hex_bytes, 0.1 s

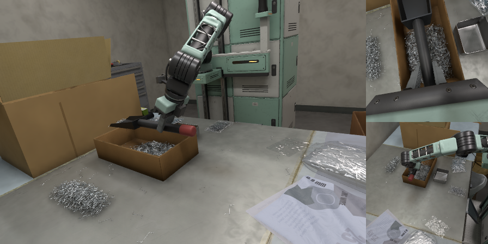R -98 256 707, -42 85 31, 60 1 80, 28. Camera 394, -4 33 94, 99 13 0

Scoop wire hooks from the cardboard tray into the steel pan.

7DC8127EC800800800FC9
